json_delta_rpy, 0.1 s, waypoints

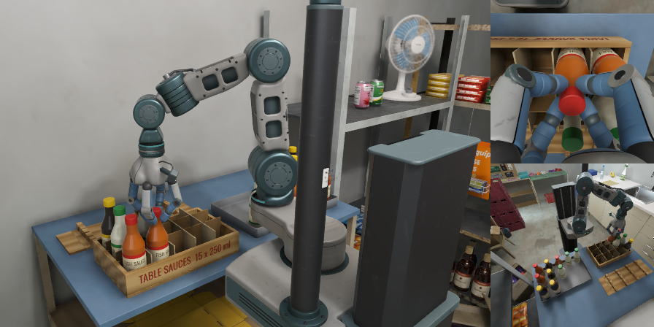R 368 243 170, 0 1 -100, 70 72 1, 19, tips 0 -19 154, 19 0 155, 0 18 155, -19 0 155. Base. Camera -469 641 613, 73 -60 -32, -63 -78 1

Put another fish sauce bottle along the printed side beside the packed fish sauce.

{"arm": {"position": {"x": 0.3, "y": 0.3, "z": -0.6}, "rotation": {"roll": -0.4, "pitch": 0.2, "yaw": 0.0}, "grip": 0.16, "thumb": {"thumb_x": 0.0, "thumb_y": -3.6, "thumb_z": 0.2}, "index": {"index_x": 3.7, "index_y": 0.0, "index_z": 0.2}, "middle": {"middle_x": 0.0, "middle_y": 3.7, "middle_z": 0.2}, "ring": {"ring_x": -3.7, "ring_y": 0.0, "ring_z": 0.2}}}
